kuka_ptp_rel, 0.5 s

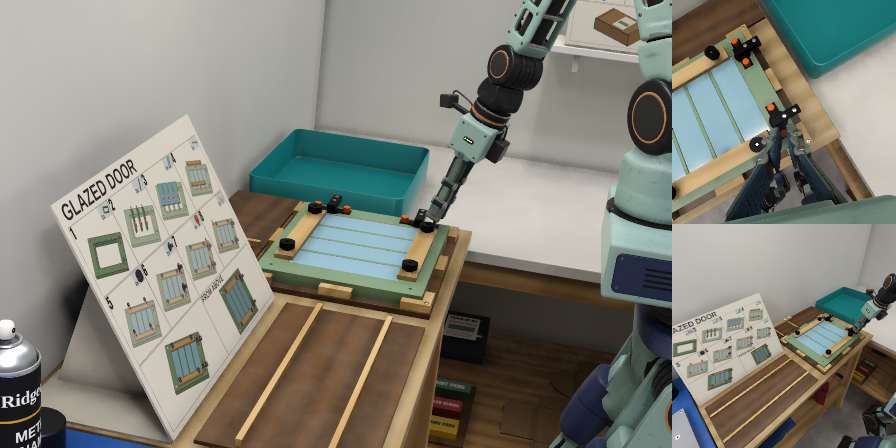R joints 54 22 20 142 14 -1 -36, 368 -196 906, 33 -9 -94, -26 -97 0, 11. Torso joints 393. Base. Camera 198 1592 1534, 18 -92 -35, -97 -22 9

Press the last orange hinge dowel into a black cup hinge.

PTP_REL {A1 -0.04, A2 1.62, A3 -0.11, A4 0.02, A5 -0.27, A6 -1.56, A7 -0.12}
GRIP(6.3)
